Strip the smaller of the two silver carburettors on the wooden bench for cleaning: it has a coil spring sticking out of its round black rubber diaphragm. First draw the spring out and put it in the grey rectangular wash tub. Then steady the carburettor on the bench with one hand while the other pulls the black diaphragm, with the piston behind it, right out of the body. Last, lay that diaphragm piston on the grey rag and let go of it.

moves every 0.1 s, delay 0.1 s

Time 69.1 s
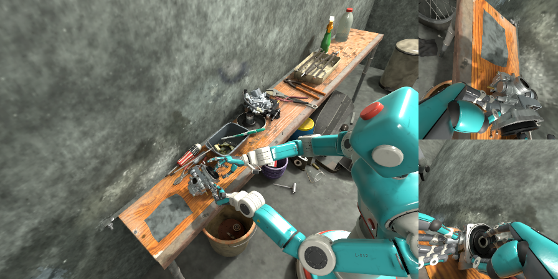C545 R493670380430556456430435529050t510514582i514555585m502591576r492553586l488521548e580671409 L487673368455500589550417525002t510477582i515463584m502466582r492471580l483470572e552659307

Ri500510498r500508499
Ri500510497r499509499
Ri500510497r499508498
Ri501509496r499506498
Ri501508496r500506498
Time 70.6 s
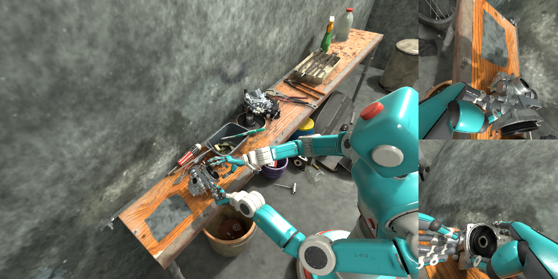C545 R493670380430556456430435529063t510514582i516581576m502592575r490585574l488521548e580671409 L487673368455500589550417525002t510477582i515463584m502466582r492471580l483470572e552659307

hold
hold
Ri501504497
R499499498501501500500
R496499497502502500500
R496500497i500503497
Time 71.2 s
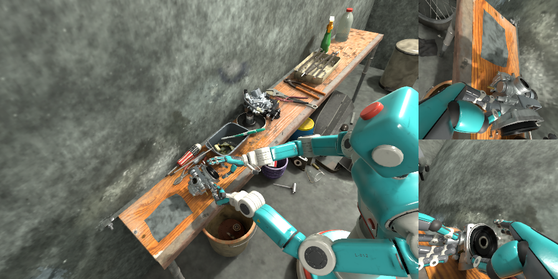C545 R492670380430557457430435529064t510514582i516586573m502592575r490587572l488521548e579672409 L487673368455500589550417525002t510477582i515463584m502466582r492471580l483470572e552659307

R497501497
R497502497
R497502497
R498501498
R500500499
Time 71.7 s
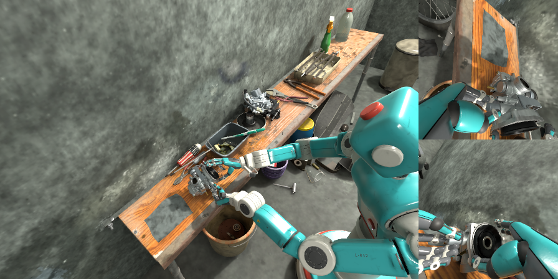C545 R490671379429557458430435529064t510514582i516586573m502592575r490587572l488521548e577673406 L487673368455500589550417525002t510477582i515463584m502466582r492471580l483470572e552659307

R501499499t500501500
Rt500502500
R501499500t500502501
Rt501503501
hold
Rt500503499 Lt504475487m501504498
R501499499501500499500t500502498 Lt503480491i497525487m501503499
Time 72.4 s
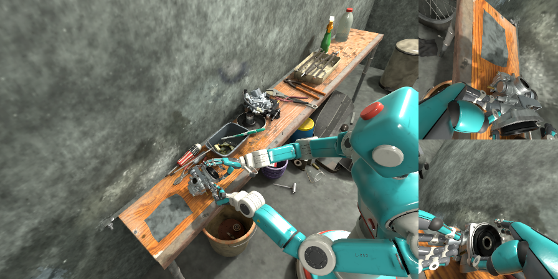C545 R490671379429557458430435529064t510514583i516587572m502592575r490587572l488521548e577673406 L487673368455500589550417525002t510477582i515463584m502466582r492471580l483470572e552659307

R500499499501499498500t498497499 Lt503482493i497523489m500502499
R500499499500498497500t499496499 Lm500501499
Rt501496500 Lt503480492i497525487
Rt501498499
Lt504478491i497523488m501504498
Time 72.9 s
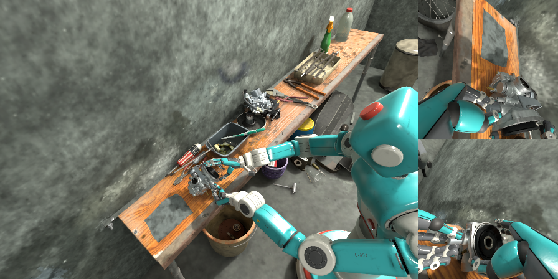C545 R490671379432560457427437528064t510512581i516587572m502592575r490587572l488521548e576670408 L487674368455500589550417525004t509479583i514464584m502465583r492471580l483470572e552659307

Rt499499499 Lt505479491i498521489
Rt498500499
Rt503499500
Rt503503501i499495503m500493504r501494504
Rt500507502i499493505m500491505r502491505
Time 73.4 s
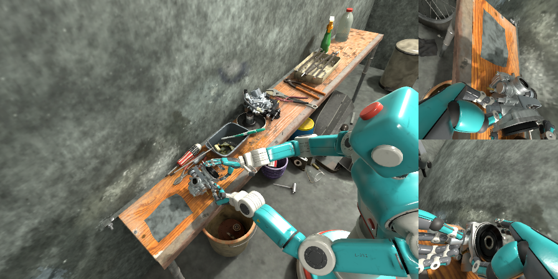C545 R490671379432560457427437528064t511511580i516587572m502592575r490587572l488521548e576671408 L487674368455500589550417525005t510479583i514464584m503465583r492471580l483470572e552659307

Ri499493505m500490505r501491505
Rt496507501i499492504m500490504r501491504
Rt494509500i499491505m500490504r501490504
Rt491511499i498491504m500490503
Rt492514498i498494503m501490503r502490503
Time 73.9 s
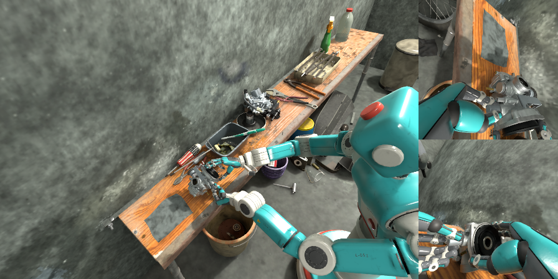C545 R490671379432559457428437528057t511513584i515578578m502582580r490578577l488521548e576670408 L487674368455500589550417525005t510479583i514464584m503464583r492471580l483470572e552659307

Rt493519496m501490503r503490503
Rt493521495m501490503
Rm501490503
R500502499501500499500t492521495i498494503
hold
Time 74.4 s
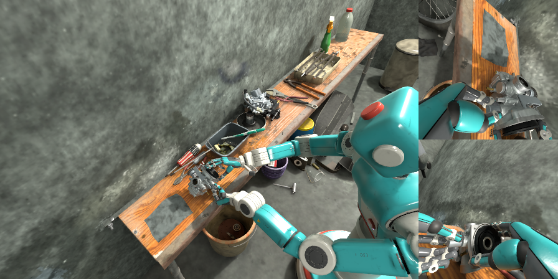C545 R490671379432559457428437528055t509514584i515578578m503580580r491578577l488521548e576670408 L487674368455500589550417525005t510479583i514464584m503464583r492471580l483470572e552659307

hold
R502501500t493521495
R503500500t497522495r502491503 Li498519490m500507496
R504499500t499521495 Lt498480489i499515491m500508496
R505498500t505517496m500489503r502490503 Lt497482490i499513493
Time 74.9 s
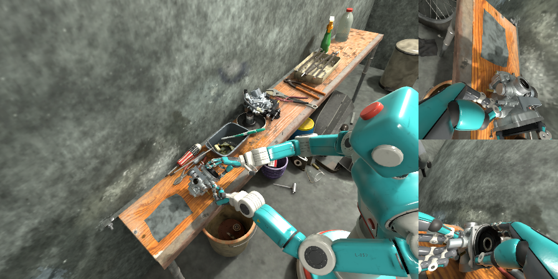C545 R490671379432560457427437528051t505518584i515577579m503580581r491578577l488521548e576670408 L487674368455500589550417525000t516473581i513469582m503464583r492471580l483470572e552659307

R506496501t507518496i497495502m500490503
R507495502t507518496r502491503 Lt497482491m500507497
R507495502t504519496i498497501m500492502r502493503 L502499499m500506497
R507495502t499519496m501493502
Rt495519495 Lt497481490
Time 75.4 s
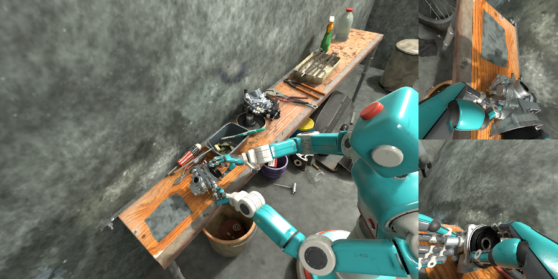C545 R493669381432560457427437527050t513517585i514576579m502578581r490575578l488521548e578669410 L487673368455500589550417525000t516473581i513469582m503465583r492471580l483470572e552659307

R503498500 Li498514493
hold
hold
Lt497480489i498515492
Lt498490496i499508497m500503499
Lt500501500i500499500m500500501
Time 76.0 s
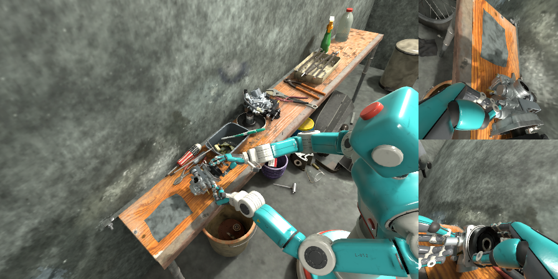C545 R493669381432560457427437527050t509517584i514576579m502578581r490576578l488521548e579669411 L487673368455500589550417525000t517472581i514469582m503465582r492471580l483470572e552659307

Lt500502500i500498501m500498500r500498500l499497501
Lt500503500i501495501m500496500r500495500
Lt498509501i500486501m500489500r499487500l500491501
Lt496509501i500480500m500488500r499485501l499483500
Lt494509501i500478499m500492500r500489500l500486500
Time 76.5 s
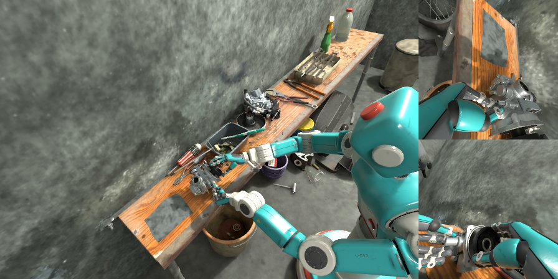C545 R493669381432560457427437527050t508517584i514576579m502578581r490576578l488521548e579669411 L487673368455500589550417525004t517478581i513468582m503460583r491466580l482466573e552659307

Li500485497r501492500l499488499
Li500498500r501495500l500494498
Li501501501l500498498
Lt499500500i501503502l500498498
L503499499i501503501
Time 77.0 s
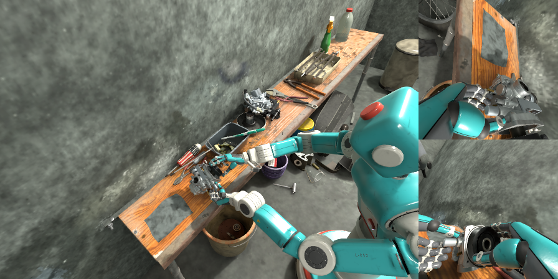C545 R493669381432560457427437527050t509517584i514576579m502578581r490576578l488521548e579669411 L487673368455500589550417525026t511486582i513449582m503452583r492452580l482452573e552658307

L504498499
L505498499i500501500e498497498
Le498496498
hold
hold
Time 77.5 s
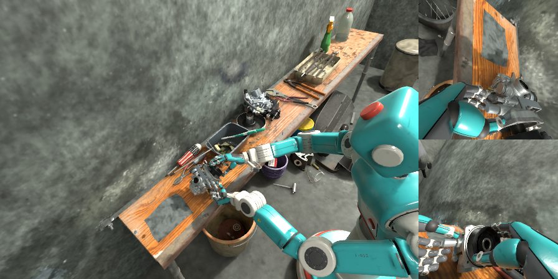C545 R493669381432560457427437527050t508517584i514576579m502578581r490576578l488521548e579669411 L488673368455500589550417525024t510486582i514452583m503452583r492452580l482450572e552658306

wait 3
L503499498t500494500i500506500m500506500r500505500l500504500
L503499497
Lt500494500i500506500m500506500r500505500l500504500
Lt500494500i500506500m500506500r500505500l500505500
Lt500494500i500506500m500506500r500505500l500505500
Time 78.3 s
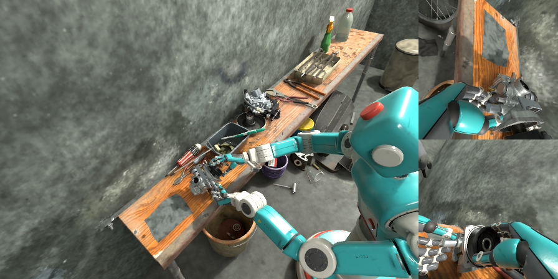C545 R493669381432560457427437527050t508517584i514576579m502578581r490576578l488521548e579669411 L488673368455500589550417525013t510481582i514457583m503458583r492456580l482454572e552658305

Lt500494499i500507499m500506499r500505500l500506500
Lt500497499m500503499r500506500l500507500
Lt500490497i499505498m500504498r500508500l500508500
Lt501483493i499507497m500505497
Lt502478491i499510496m500507497
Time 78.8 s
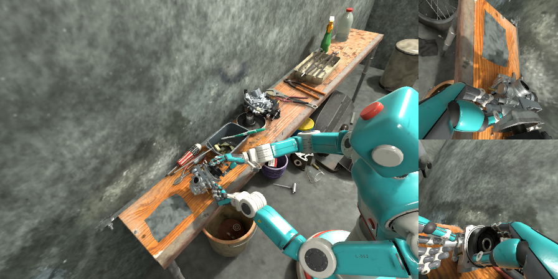C545 R493669381432560457427437527050t508517584i514576579m502578581r490576578l488521548e579669411 L488673368455500589550417525007t510478583i514462583m503461584r492465581l481464573e552658305

Lt501483493i499509497m500506497
Lt500487495i499508497
hold
R503497500
R506495502
R509493503
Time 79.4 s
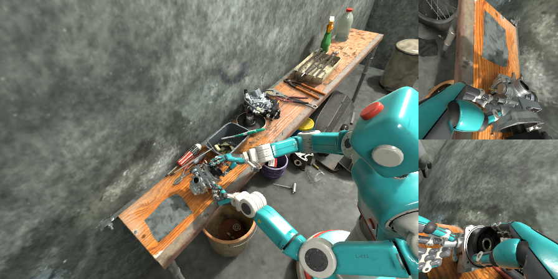C545 R494668381432560457427437527050t508517584i514576579m502578581r490576578l488521548e579669411 L488673368455500589550417525005t510477582i514462583m502461583r492469580l482467572e552658305

R512492504
R514490505
R515488505
R516488506
R516488506
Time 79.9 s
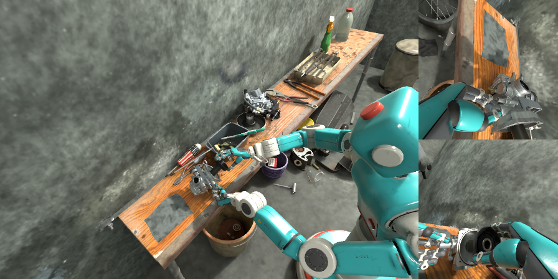C545 R499664384432560457427437527050t508517584i514576579m502578581r490576578l488521548e584665416 L488673368455500589550417525005t510477582i514462583m502461583r492469580l482467572e552658305

R515489505
R514490504
R511493503
hold
R502498500
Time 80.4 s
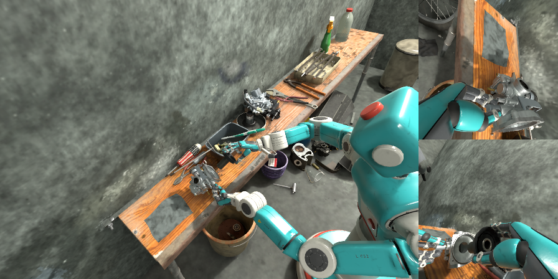C545 R506659387432560457427437527050t508517584i514576579m502578581r490576578l488521548e590661420 L488673368455500589550417525005t510477582i514462583m502461583r492469580l482467572e552658305

Lt499486495
hold
Lt499490496i500505498m501504498
Lt500496499i500502499m500502499
Lt500501500i500499500m500499500r500499500l500499500
Lt500503500i500497500m500497500r500496500l500497500
Lt500505500i500495500m500495500r500494500l501496500
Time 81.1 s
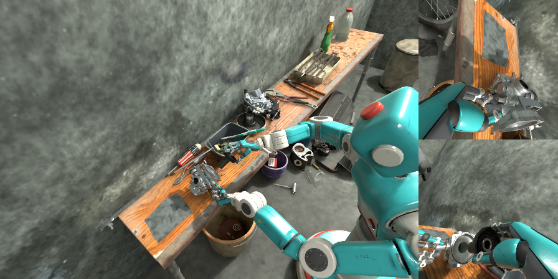C545 R506659387432560457427437527050t508517584i514576579m502578581r490576578l488521548e590660420 L488673368455500589550417525008t510479583i514461583m502460584r492468580l482467572e552658305

Lt500510499i500489499m500491499r500484500l500485500
Lt500507500i500491500
Lt500504500i500495500m501496500r500491500
Lr500496500l500496499
Lt500499500i500501500r500499500
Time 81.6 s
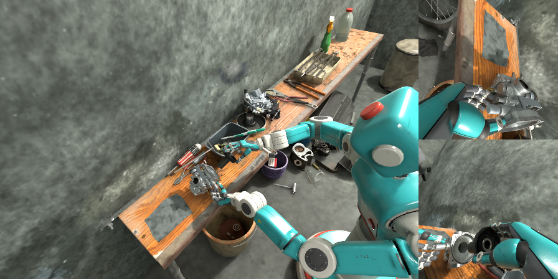C545 R506659387432560457427437527050t508517584i514576579m502578581r490576578l488521548e590660420 L488673368455500589550417525026t510487582i514451583m503451583r492452580l482451572e552658305

hold
hold
R501491498498501500500 L506500492
R500482495496502499500 L511501485
R495477490493504499500 L514501477
R490477487490506498500 L514500470500499500500
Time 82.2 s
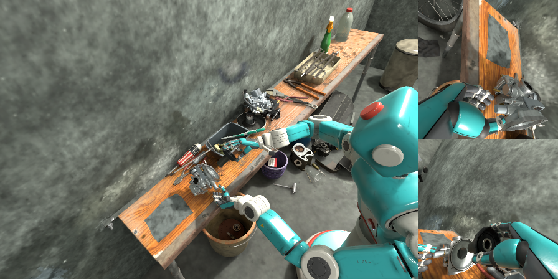C545 R506654385432559456427439531050t508517584i514576579m502578581r490576578l488521548e589660420 L491674364455500589550417525025t510486582i514452583m503451583r492452580l481450572e553661301

R486481483488507498500 L512496463500496500500
R484487481486507498500 L509493458500494500500e513514470
R482493479486507498500 L506491454500493500500e516517475
R481497479486508497500e469512471 L503491453500492500500e518516480
R480501478487508497500 L500490453500492501500e517513485
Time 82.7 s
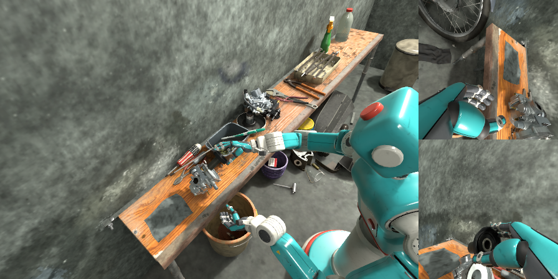C545 R497647376429552452430453554050t508517584i514576579m502578581r490576578l488521548e574666410 L496671343447501585547417530025t510486582i514452583m503451583r492452580l481450572e559668285

R480505478487508498500 L499490455501493501500e515510488
R479507479486507498500 L498493460501494500500e510505487
R479508479486507498500 L498494468500495500500
R479510479487508498500 L499496481
R480511480487508497500 L501498494500499500500
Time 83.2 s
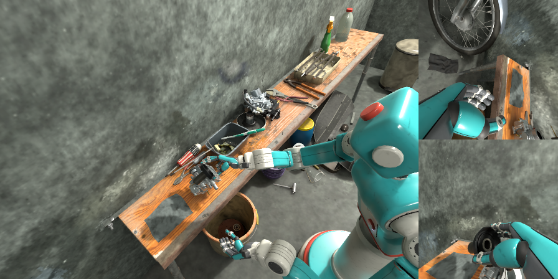C545 R485651364425543450436473572050t508517584i514576579m502578581r490576578l488521548e562671393 L495668322438500578544417535025t510486582i514452583m503451583r492452580l481450572e566672277

R480511481486508497500
R479512481486508498500e487494473 L501499501
R479515482487507498500e487489480 L501499500
R479516483487507497500e486486482
R479519486486508497500e487485478
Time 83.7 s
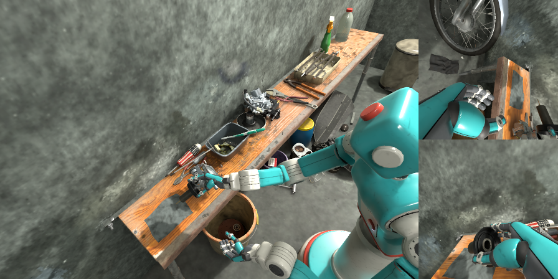C545 R474658354420536451447496584050t508517584i514576579m502578581r490576578l488521548e556669378 L495667321437500578544417535025t510486582i514452583m503451583r492452580l481450572e567672276

R479522488487508498500
R482524491489506498500
R486524494491504498500
R491522499495503499500e492484490
R496518502e493486495
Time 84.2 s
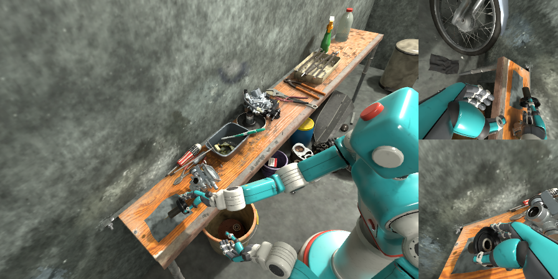C545 R463670348417530454456516589050t508517584i514576579m502578581r490576578l488521548e551662366 L495667321437500578543417535025t510486582i514452583m503451583r492452580l481450572e567672276

R499509504e496490497
R502502502
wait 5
L501499501
hold
hold
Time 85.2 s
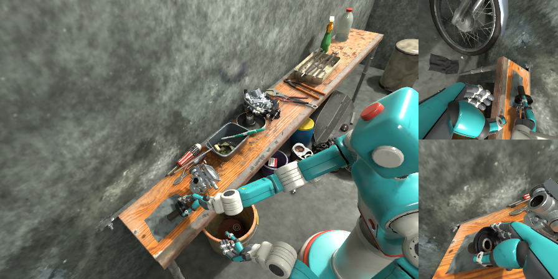C545 R462674349416530454457516589050t508517584i514576579m502578581r490576578l488521548e549659365 L495667321437500578544417535025t510486582i514452583m503451583r492452580l481450572e567672276

hold
R503500501
R503502501
R503503502500499501500
R503504502500499502500
R502504503 L501499501
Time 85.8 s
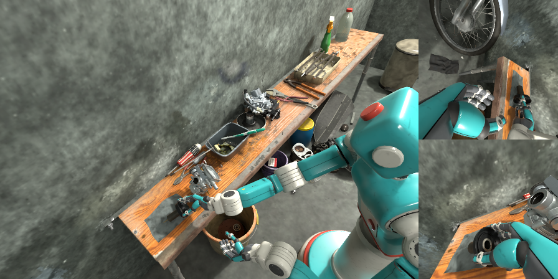C545 R462676349416529454457515589050t508517584i514576579m502578581r490576578l488521548e549659365 L495667321437500578544417535025t510486582i514452583m503451583r492452580l481450572e567672276

R502504502500500501500
R503504502500500501500
hold
R504499502500500501500
hold
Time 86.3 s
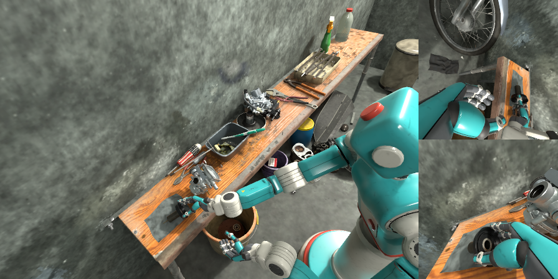C545 R461678349416528454456514589050t508517584i514576579m502578581r490576578l488521548e549658364 L495667322437500578544417535025t510486582i514452583m503451583r492452580l481450572e567672276

hold
Rt503508499i500504498m500504499r499505498
Rt507496499i501504498m500510496r499509495
Rt508495499i501504498m500510495r498509495
Rt506494499i502504497m500509494r499508494
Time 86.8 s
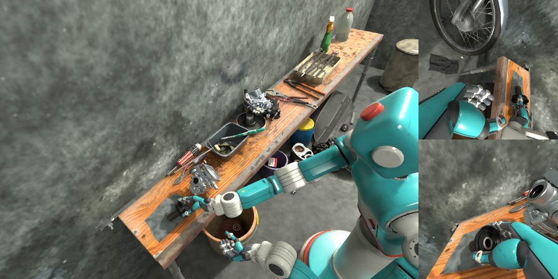C545 R461678350416527454456514589055t513517584i515579577m502585579r489583575l488521548e549658364 L495667322437500578544417535025t510486582i514452583m503451583r492452580l481450572e567672276

Rt499497500i501504498m500504498r500503498
Rt496500500i500504498m500500501r501500500
Rt495500500i500504497r501498502
hold
Ri500503497
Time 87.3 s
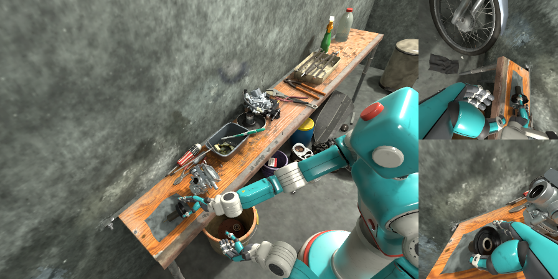C545 R461678350416527454456514589064t511513583i516584575m502589577r489586573l488521548e549658364 L495667322437500578544417535025t510486582i514452583m503451583r492452580l481450572e567672276

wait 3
R507493502
R512487503e505513517
R516480502e506514520
R518475500e506511517
R522469499
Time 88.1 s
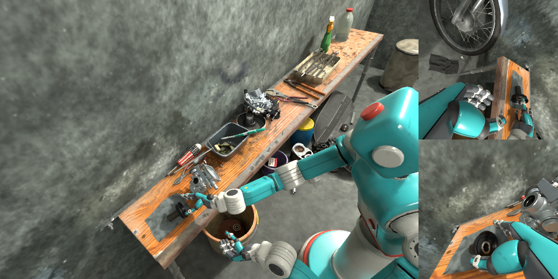C545 R464674350416528454456514589064t511513583i516585574m502589577r490586573l488521548e551663370 L495667322437500578544417535025t510486582i514452583m503451583r492452580l481450572e567672276

R527466499
R532467500
R534469501
R534474502e506505512
R532481503e505504511
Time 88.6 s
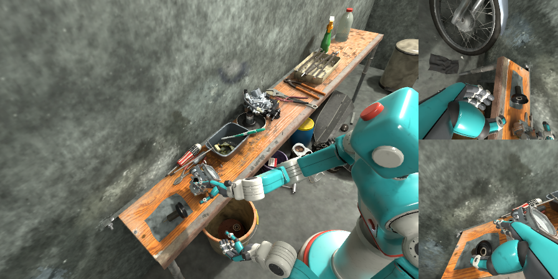C545 R479658351416528454456514589064t511513583i516585574m502589577r490586573l488521548e555668378 L495667322437500578544417535025t510486582i514452583m503451583r492452580l481450572e567672276

R520489502
hold
hold
R501499500
hold
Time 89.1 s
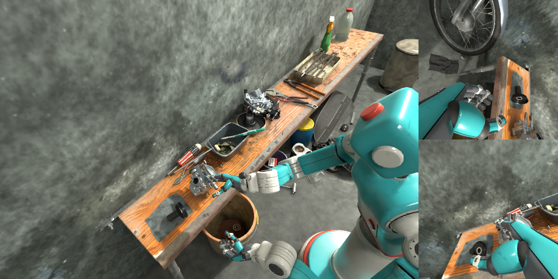C545 R487653352416528454456514589064t511513583i516586573m502589577r490586573l488521548e557670382 L495667322437500578544417535025t510486582i514452583m503451583r492452580l481450572e566672276

hold
hold
hold
hold
hold
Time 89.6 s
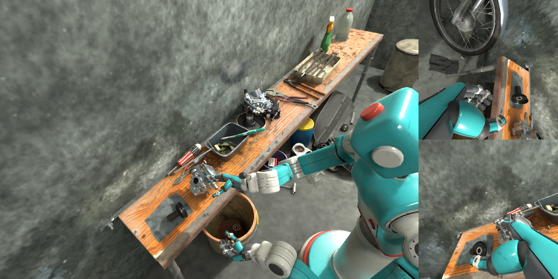C545 R487653352416527454456514589064t511513583i516586573m502589577r490586573l488521548e557670382 L495667322437500578544417535025t510486582i514452583m503451583r492452580l481450572e566672276

done
